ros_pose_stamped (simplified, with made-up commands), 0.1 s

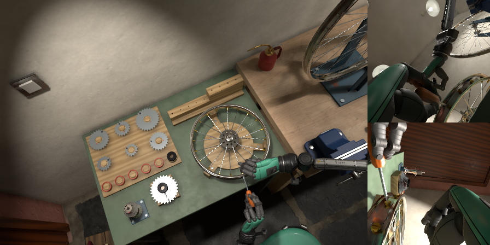R 554 -23 147, 83 36 -42, -25 92 31, 0, tips 21 44 80, 18 46 124, 6 44 75, -10 40 66, -23 39 60. L 443 10 55, 92 -33 22, 35 39 -85, 11, tips 16 -32 124, 24 -58 125, 6 -58 125, -10 -43 56, -22 -41 51. Base. Camera 387 207 1181, 39 -13 -91, -54 -83 -11
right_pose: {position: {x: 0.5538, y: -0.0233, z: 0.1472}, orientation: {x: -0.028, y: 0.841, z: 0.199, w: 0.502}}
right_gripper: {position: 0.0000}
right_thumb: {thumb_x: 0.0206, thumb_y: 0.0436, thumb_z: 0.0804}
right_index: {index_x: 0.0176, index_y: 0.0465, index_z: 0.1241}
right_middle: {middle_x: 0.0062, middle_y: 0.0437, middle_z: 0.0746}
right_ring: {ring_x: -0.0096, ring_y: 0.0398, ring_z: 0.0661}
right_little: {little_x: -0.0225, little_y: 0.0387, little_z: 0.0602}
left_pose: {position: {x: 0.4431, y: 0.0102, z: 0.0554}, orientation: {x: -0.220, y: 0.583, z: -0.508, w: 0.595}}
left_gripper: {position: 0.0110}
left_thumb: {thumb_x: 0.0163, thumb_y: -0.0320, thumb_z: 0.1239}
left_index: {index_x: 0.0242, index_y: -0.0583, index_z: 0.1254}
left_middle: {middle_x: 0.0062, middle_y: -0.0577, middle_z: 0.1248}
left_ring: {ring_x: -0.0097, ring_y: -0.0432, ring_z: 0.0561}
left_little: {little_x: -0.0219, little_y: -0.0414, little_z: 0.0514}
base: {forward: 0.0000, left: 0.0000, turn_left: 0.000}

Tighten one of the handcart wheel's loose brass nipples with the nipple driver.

right_pose: {position: {x: 0.5538, y: -0.0231, z: 0.1473}, orientation: {x: -0.028, y: 0.841, z: 0.199, w: 0.502}}
right_thumb: {thumb_x: 0.0206, thumb_y: 0.0437, thumb_z: 0.0799}
right_index: {index_x: 0.0173, index_y: 0.0472, index_z: 0.1246}
right_middle: {middle_x: 0.0062, middle_y: 0.0437, middle_z: 0.0745}
right_ring: {ring_x: -0.0097, ring_y: 0.0400, ring_z: 0.0667}
right_little: {little_x: -0.0225, little_y: 0.0387, little_z: 0.0601}
left_pose: {position: {x: 0.4440, y: 0.0105, z: 0.0561}, orientation: {x: -0.220, y: 0.583, z: -0.508, w: 0.595}}
left_gripper: {position: 0.0000}
left_thumb: {thumb_x: 0.0196, thumb_y: -0.0529, thumb_z: 0.1169}
left_index: {index_x: 0.0218, index_y: -0.0479, index_z: 0.1217}
left_middle: {middle_x: 0.0055, middle_y: -0.0481, middle_z: 0.1199}
left_ring: {ring_x: -0.0098, ring_y: -0.0434, ring_z: 0.0560}
left_little: {little_x: -0.0216, little_y: -0.0414, little_z: 0.0514}
base: {forward: -0.0001, left: 0.0000, turn_left: 0.000}
